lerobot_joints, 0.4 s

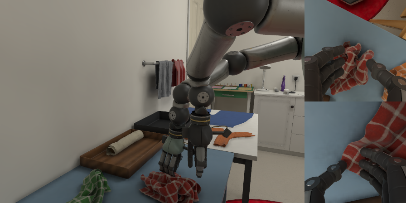R joints 77 -21 -117 41 -62 3 78, 559 142 19, 11 3 -99, 19 98 5, 20, tips 0 -24 145, 23 18 146, 0 14 147, -23 14 147. L joints 98 48 -120 119 -66 -7 88, 429 242 113, 0 0 -100, -35 94 0, 38, tips 0 29 145, 23 -27 147, 0 -27 147, -23 -27 147. Torso joints 781. Camera 283 869 448, 43 -88 -19, -90 -44 0
{"right_j1.pos": 77.1, "right_j2.pos": -21.2, "right_j3.pos": -116.8, "right_j4.pos": 40.9, "right_j5.pos": -62.2, "right_j6.pos": 2.7, "right_j7.pos": 78.3, "right_grip.pos": 16, "right_thumb_x.pos": 0.0, "right_thumb_y.pos": -24.1, "right_thumb_z.pos": 144.7, "right_index_x.pos": 23.0, "right_index_y.pos": 17.7, "right_index_z.pos": 146.2, "right_middle_x.pos": 0.0, "right_middle_y.pos": 13.9, "right_middle_z.pos": 146.8, "right_ring_x.pos": -23.0, "right_ring_y.pos": 14.5, "right_ring_z.pos": 146.7, "left_j1.pos": 97.8, "left_j2.pos": 48.2, "left_j3.pos": -119.6, "left_j4.pos": 119.2, "left_j5.pos": -66.5, "left_j6.pos": -7.0, "left_j7.pos": 88.4, "left_grip.pos": 30, "left_thumb_x.pos": 0.0, "left_thumb_y.pos": 28.8, "left_thumb_z.pos": 145.3, "left_index_x.pos": 23.0, "left_index_y.pos": -27.0, "left_index_z.pos": 146.9, "left_middle_x.pos": 0.0, "left_middle_y.pos": -26.6, "left_middle_z.pos": 146.8, "left_ring_x.pos": -23.0, "left_ring_y.pos": -27.3, "left_ring_z.pos": 146.8, "t1.pos": 781.4}

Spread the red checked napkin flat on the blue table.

{"right_j1.pos": 76.2, "right_j2.pos": -22.6, "right_j3.pos": -117.6, "right_j4.pos": 38.1, "right_j5.pos": -61.8, "right_j6.pos": 3.5, "right_j7.pos": 77.4, "right_grip.pos": 5, "right_thumb_x.pos": 0.0, "right_thumb_y.pos": -17.8, "right_thumb_z.pos": 144.8, "right_index_x.pos": 23.0, "right_index_y.pos": 12.5, "right_index_z.pos": 146.6, "right_middle_x.pos": 0.0, "right_middle_y.pos": 4.9, "right_middle_z.pos": 146.9, "right_ring_x.pos": -23.0, "right_ring_y.pos": 6.7, "right_ring_z.pos": 146.7, "left_j1.pos": 97.8, "left_j2.pos": 48.2, "left_j3.pos": -119.6, "left_j4.pos": 119.1, "left_j5.pos": -66.5, "left_j6.pos": -6.9, "left_j7.pos": 88.3, "left_grip.pos": 30, "left_thumb_x.pos": 0.0, "left_thumb_y.pos": 29.0, "left_thumb_z.pos": 145.3, "left_index_x.pos": 23.0, "left_index_y.pos": -27.1, "left_index_z.pos": 146.9, "left_middle_x.pos": 0.0, "left_middle_y.pos": -26.2, "left_middle_z.pos": 146.8, "left_ring_x.pos": -23.0, "left_ring_y.pos": -27.4, "left_ring_z.pos": 146.7, "t1.pos": 781.1}
